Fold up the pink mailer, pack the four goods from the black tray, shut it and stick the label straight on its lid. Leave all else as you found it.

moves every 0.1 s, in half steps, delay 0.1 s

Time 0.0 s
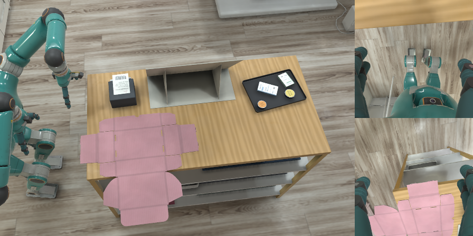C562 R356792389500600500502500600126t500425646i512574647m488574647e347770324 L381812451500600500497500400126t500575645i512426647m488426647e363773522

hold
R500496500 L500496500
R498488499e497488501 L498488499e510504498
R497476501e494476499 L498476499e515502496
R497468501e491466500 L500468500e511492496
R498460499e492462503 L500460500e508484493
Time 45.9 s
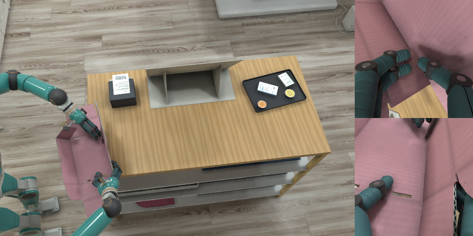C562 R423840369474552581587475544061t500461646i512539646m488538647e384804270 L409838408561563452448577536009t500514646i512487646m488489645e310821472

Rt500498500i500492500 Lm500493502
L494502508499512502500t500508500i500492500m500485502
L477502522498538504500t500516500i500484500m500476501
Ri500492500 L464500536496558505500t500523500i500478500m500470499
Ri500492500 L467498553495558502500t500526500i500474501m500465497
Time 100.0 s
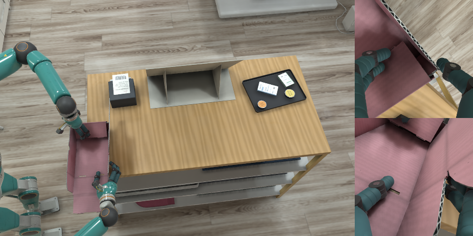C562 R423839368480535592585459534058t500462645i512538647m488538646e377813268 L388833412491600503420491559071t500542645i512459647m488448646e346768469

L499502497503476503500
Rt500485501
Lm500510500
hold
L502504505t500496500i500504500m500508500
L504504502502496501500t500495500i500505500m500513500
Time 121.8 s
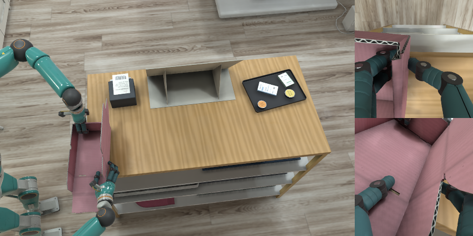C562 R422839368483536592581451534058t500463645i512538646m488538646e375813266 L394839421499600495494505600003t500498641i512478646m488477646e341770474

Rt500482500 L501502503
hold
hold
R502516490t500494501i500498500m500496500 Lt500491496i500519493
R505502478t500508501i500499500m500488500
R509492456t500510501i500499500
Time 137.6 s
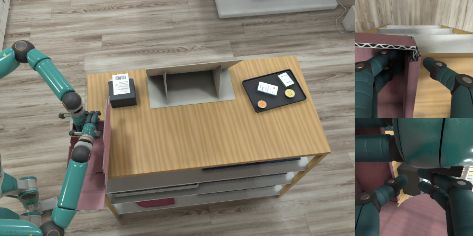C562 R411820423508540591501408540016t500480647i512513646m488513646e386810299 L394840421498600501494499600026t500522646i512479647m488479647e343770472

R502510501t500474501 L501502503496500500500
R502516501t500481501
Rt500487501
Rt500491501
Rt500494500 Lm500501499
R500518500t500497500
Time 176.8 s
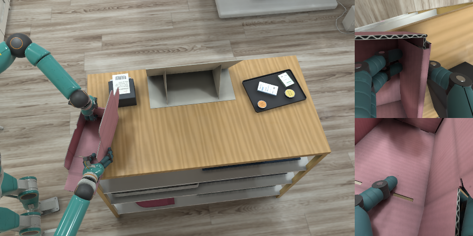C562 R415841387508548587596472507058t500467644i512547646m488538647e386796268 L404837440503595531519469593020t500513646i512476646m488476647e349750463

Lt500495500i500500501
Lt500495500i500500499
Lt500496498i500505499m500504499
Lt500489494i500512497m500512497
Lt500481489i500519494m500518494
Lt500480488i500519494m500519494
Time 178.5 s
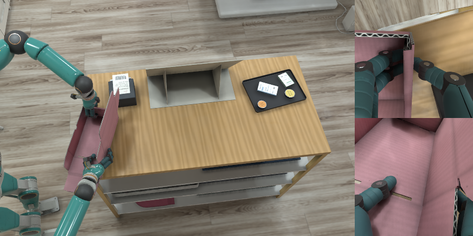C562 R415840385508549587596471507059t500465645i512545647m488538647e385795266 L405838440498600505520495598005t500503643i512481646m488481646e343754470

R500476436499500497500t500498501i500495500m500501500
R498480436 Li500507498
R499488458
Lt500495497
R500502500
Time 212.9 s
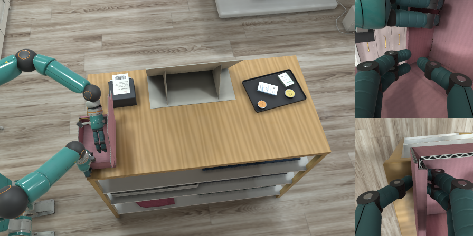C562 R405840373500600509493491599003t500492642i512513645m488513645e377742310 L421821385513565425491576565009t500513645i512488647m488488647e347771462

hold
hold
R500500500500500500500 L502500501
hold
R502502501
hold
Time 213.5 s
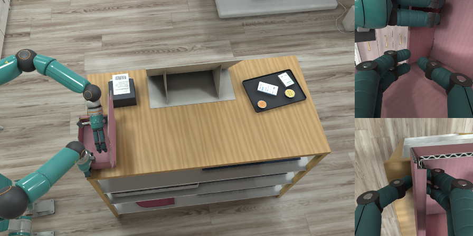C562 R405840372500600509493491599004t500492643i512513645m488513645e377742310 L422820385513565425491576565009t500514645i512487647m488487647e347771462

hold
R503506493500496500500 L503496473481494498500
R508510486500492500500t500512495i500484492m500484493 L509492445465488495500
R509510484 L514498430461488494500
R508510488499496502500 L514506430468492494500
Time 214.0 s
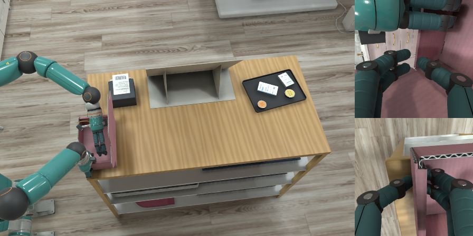C562 R406840371500600510490490599003t500492642i512513645m488513645e378743309 L423819379517555418490584554009t500514645i512487647m488487647e347776462

L509520456479494497500
L503526484
R502510496498500499500 L501524498
L500524500
L500522500t500506502
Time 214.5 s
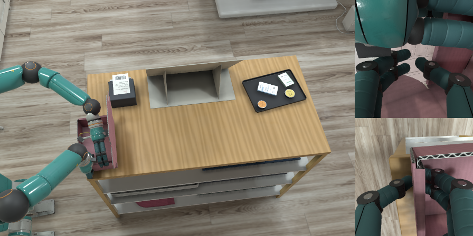C562 R407840370499600509488491599003t500492643i512512645m488513645e378744308 L424821369523540411490592539005t500509644i512487647m488487647e347787458

Lt500509503
Lt500512505
Lt500514505
Lt500516506
Lt500518506
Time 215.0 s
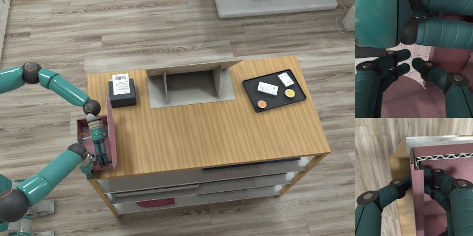C562 R407840370499600509488491599003t500492643i512512645m488513645e378744308 L424822369523540411490592539001t500506642i512487647m488487647e347788458

Rt500508497i500486493m500485493 L502518501t500519506
Rt500505499i500488495m500488495 L502526501t500520506
Rt500504499i500489495m500489495 L499536502t500522506
Rt500503500i500491496m500490496 L501544503t500523506
Rt500504499i500492496m500491496 L500546504t500526507
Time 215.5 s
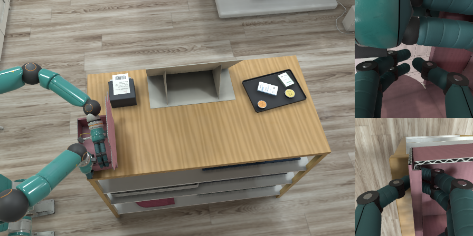C562 R407840370500600509488491599004t500491643i512512645m488512645e378744308 L425823369523540411490592538001t500506643i512487647m488487647e347789457

Rt500504499i500493497m500492497 L500542504t500530508
Rm500493497 Lt500533509
Ri500494497 Lt500536509
Rt500504499m500494498 Lt500539509
Lt500541509
Lt500543508
Ri500495498 Lt500543508
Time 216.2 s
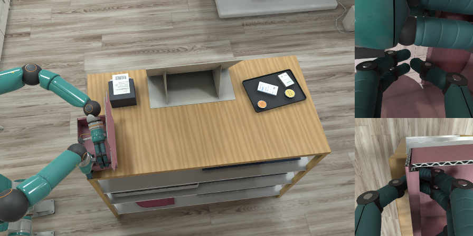C562 R407841370500600509488491599005t500489644i512512644m488512645e378744308 L425823369523539411491592538000t500503641i512487647m488487647e347789457

Lt500543508
Rt500508496i500491496m500491496 Lt500543508
Rt500515492i500486494m500485493 L499548508t500543508
L500550511t500544507
Rt500516492i500484493m500484493 Lt500544507
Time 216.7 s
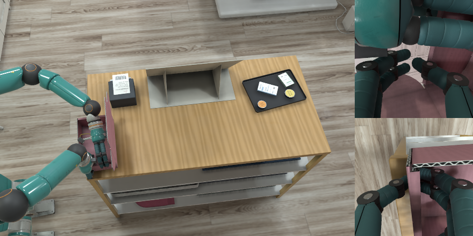C562 R407841370500600509488491599004t500491644i512512644m488512645e378744308 L425823369523539411491592538001t500506642i512487647m488487647e347789457

Rt500515493 Lt500545507
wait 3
Rt500509496i500490496m500490496
Rt500502499i500498499m500498499
Rt500499500i500501500m500501500
R503504497t500497500i500502500m500502500
Rt500496500i500503500m500503500
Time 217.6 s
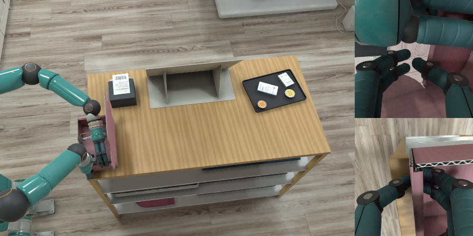C562 R407841370500600509488491599006t500490644i512513645m488513645e378744308 L424823370523539411491592538002t500506642i512487647m488487647e347789458

Rt500496500i500503500m500503500 Lt500545507
Ri500503500m500503500
R507502499
Rt500496501i500501501
Rt500495501i500501501m500501501
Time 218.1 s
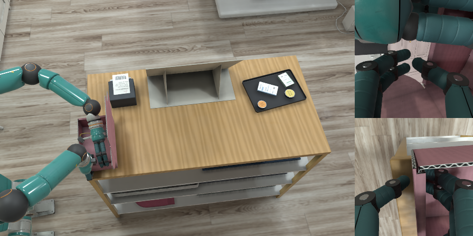C562 R407841370499600509488491599015t500485644i512517645m488517645e378744308 L424823370523539411491592538002t500506643i512487647m488487647e347789458

Rt500495501i500502501m500502501 Lt500545507
Rt500496501i500502501
R506502501
hold
R504500500
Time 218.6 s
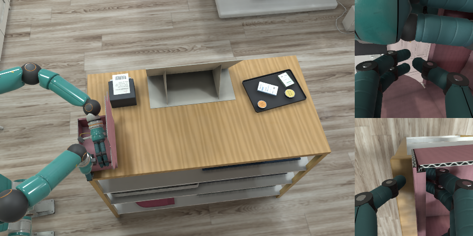C562 R407841370499600509488491599023t500479645i512519646m488519646e378744308 L424823370523539411491592538002t500506643i512487647m488487647e347789458

hold
L500542504
L500524504
R505502502 L500504500
L501494498
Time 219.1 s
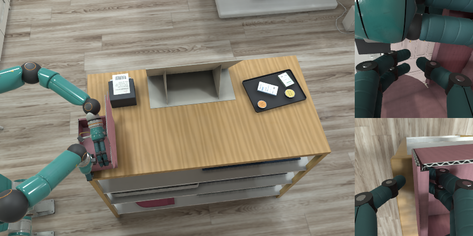C562 R407840370499600509488491599023t500479645i512519646m488519646e378744308 L425821370523540411490592539011t500515646i512487647m488487647e347788458

L500494500t500532502
L499504502t500523501
R500502500 Lt500515501
Lt500508501
Lt500504500
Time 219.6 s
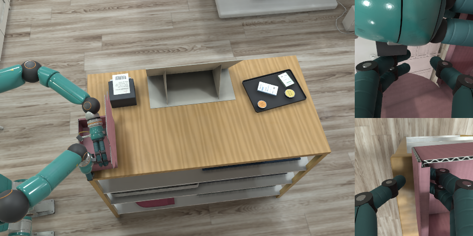C562 R407840370499600509488491599023t500479645i512519646m488519646e378743308 L425817369523540411490592539029t500533650i512487647m488487647e347786458

Lt500501500
Lt500498499
R498506499 Lt500496499
Lt500494499
R498506499 Lt500493499
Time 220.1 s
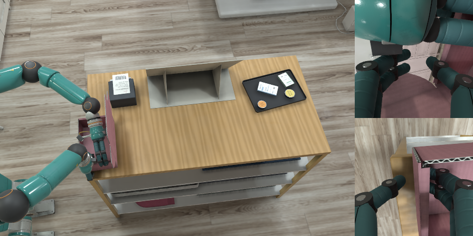C562 R407840370499600509488491599023t500479645i512519646m488519646e378743308 L425818369522540411490592539022t500526648i512487647m488487647e347786459

L499504502t500492498
Lt500492498
Lt500495498i500498500m500498500
L499486502502500501500t500504499i500492500m500492500
L499462508504500500500m500492500
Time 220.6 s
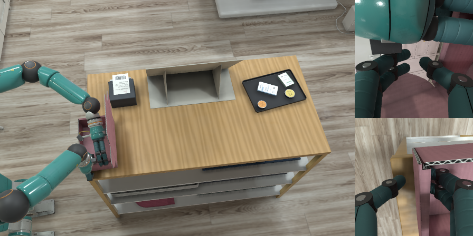C562 R407840370499600509488491599023t500479645i512519646m488520646e378743308 L424818370522541411490591539013t500517646i512486647m488487647e347786459

L490462533518502504500
L479482563535504509500e492420527
L472496586548506510500e488410527
L467504597554506511500e487414520
L467506603558506513500e485422513
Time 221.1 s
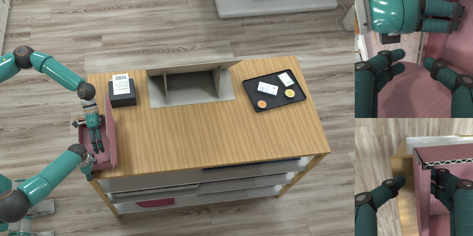C562 R407841370499600509488491599023t500479645i512520646m488520646e378744308 L420813385517565426487576564026t500522646i512479647m488479647e345770464

L466506605560506514500e489430506
R505500502 L464510604561506514500
R514496504497498501500 L465510603562506513500
R519492506 L467516599560506512500
R519494506496498500500 L467530593556506512500e501474492
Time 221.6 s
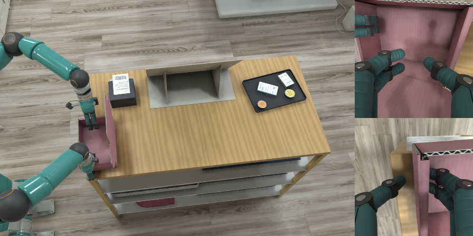C562 R409840370499600508487492599023t500479645i512520646m488520646e378744309 L410815414506596472485529595026t500522646i512479647m488479647e341752467

R519494506 L478558565540504509500e506494492
R519492506496500498500 L490584528517502506500
R514494504498500499500 L495590506
R505498502 L500574500502500501500
L501544498
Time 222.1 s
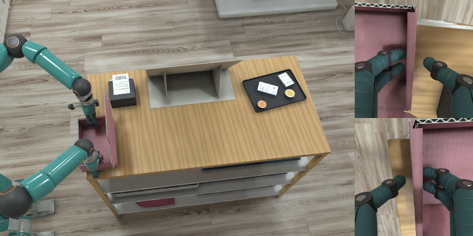C562 R413838372499600505487494599023t500479645i512520646m488520646e378746312 L406833426500600494486506599026t500522646i512479647m488479647e343754466

L501518498
hold
hold
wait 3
R500498500 L501496498
hold
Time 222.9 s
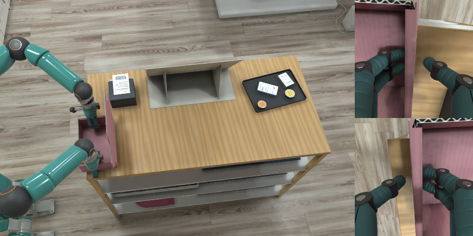C562 R413838372499600505487494599023t500479645i512520646m488520646e378746312 L406837426501600495486505599026t500522646i512479647m488479647e344757465

hold
hold
Rt500504500i500496500m500497500 Lt500495500i500505500m500505500
Rt500505500i500495500m500496500 Lt500494500
Rt500505500 Lt500494500i500506500m500505500
Rt500505500i500495500m500496500 Lt500494500i500506500m500506500
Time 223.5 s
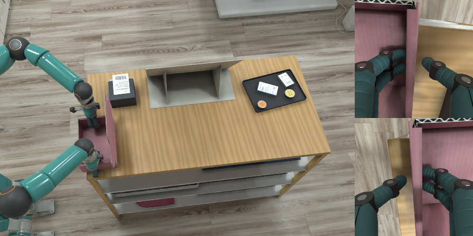C562 R413838372499600506487494599018t500482645i512517647m488518646e378746312 L406837426501600495486505599020t500519646i512482647m488482647e344757465

Rt500505500i500495500m500496500 Lt500494500i500506500m500505500
Rt500505500i500499500m500496500 Lt500494500i500503500m500506500
Rt500505500m500499500 Lt500494500i500500499m500500499
Rt500505500i500501499m500501500 Lt500494499
Rt500501500i500498500m500499500 Lt500496498i500505498m500505498
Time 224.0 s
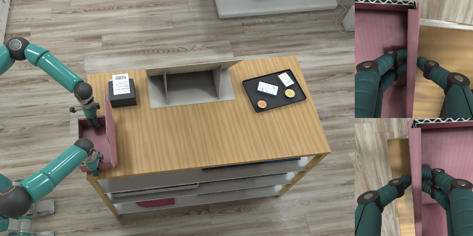C562 R413837372499600506487494599008t500489646i512515647m488514647e378746312 L406837426501600495486505599007t500511646i512486647m488487647e344757465

Rt500507496i500492497m500492497 Lt500490494i500513496m500513496
Rt500514492i500485494m500486494 Lt500483490i500519493m500519493
Rt500519489i500482492m500482492 Lt500481489i500519492m500519492
Ri500483493m500484493 Li500517493m500517493
hold
hold
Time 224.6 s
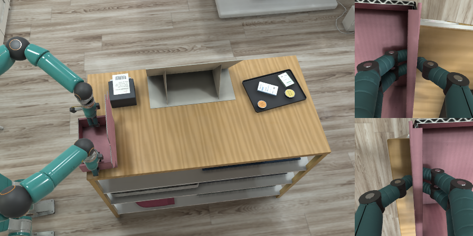C562 R413838372499600506487494599004t500492644i512513646m488513646e378746312 L406837426501600495486505599004t500509645i512489646m488489646e344757465

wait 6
R501492498 L500492500
R500484500 L497484501
R494480499e494478499 L491480500
R482480496 L481482498
R468482494 L467482496
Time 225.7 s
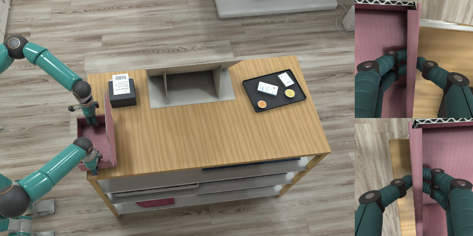C562 R412834372499600506487494599004t500492644i512513646m488513646e377744312 L405833426501600495486505599004t500509645i512488646m488489646e343755466

R455486493 L454484495
R440488493 L440486493e466476527
R432488491 L429488492e461476529
R423492490 L423492490e457484531
R421496491e481456498 L422496489e459486528
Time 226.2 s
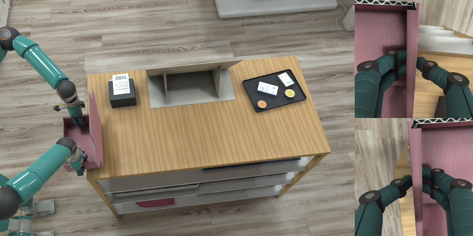C562 R397831370499600506487494599004t500492644i512513646m488513646e375734308 L390830424501600495486505599004t500509645i512488646m488489646e335750472

R421500491e481462503 L422502489e459488528
R426498493500498500500e480464504 L425498491e461488524
R435502493e484474506 L434500490e467494520
R448498494e486476507 L449498492e473494516
R462500496e490484507 L463502494e482494512
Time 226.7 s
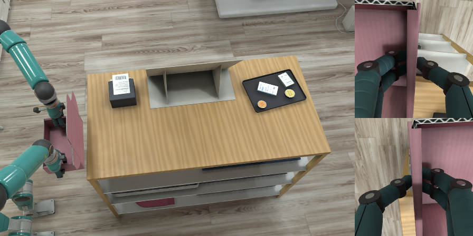C562 R378831368500600505486495599004t500492644i512512646m488513646e370724308 L370830422501600495486505599004t500510645i512489646m488489646e325747479

R477500498e493490506 L476500496
R489500500
hold
R500500500 L500502500
hold
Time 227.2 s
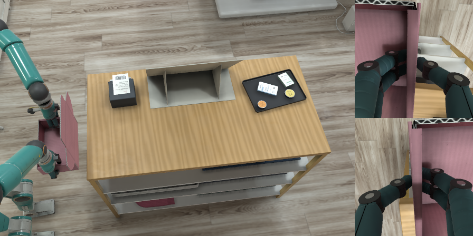C562 R373831367499600505486495599004t500492644i512512646m488512646e368721310 L366830421501600495486505599004t500510645i512489646m488489646e322747480

hold
hold
hold
R500498500
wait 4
B501499501
B502497502
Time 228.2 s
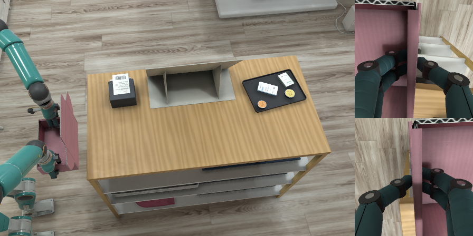C562 R373830367499600505486495599004t500492644i512512646m488512646e368721309 L366830421500600495486505599004t500510645i512489646m488489646e322747480

R500500500 B503495503
B503494504
B504493506
B506492507
B507490508
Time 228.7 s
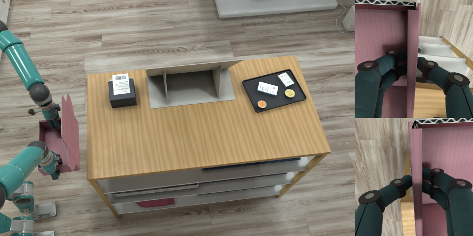C562 R375830366499600505485495599004t500492644i512512646m488512646e371721308 L367830420500600495485505599004t500510645i512489646m488489646e322747478

B507489508
B508487509
B509486511
B510484512
B511483513
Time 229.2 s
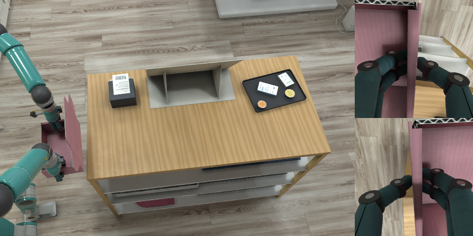C562 R379830364499600505481495598004t500492644i512512646m488512646e377721306 L369830417501600495482505598004t500510645i512489646m488489646e323747474

B512482514
B512481515
B513479515
B514478516
B515477518
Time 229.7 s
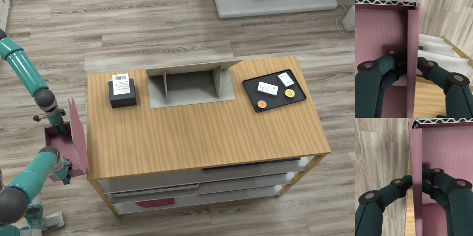C562 R387830360499600505476495597004t500492644i512512646m488512646e388721302 L374830413501600495476505597004t500510645i512489646m488489646e324747467

B516476519
B516475519
B517474520
B518472521
B519471522
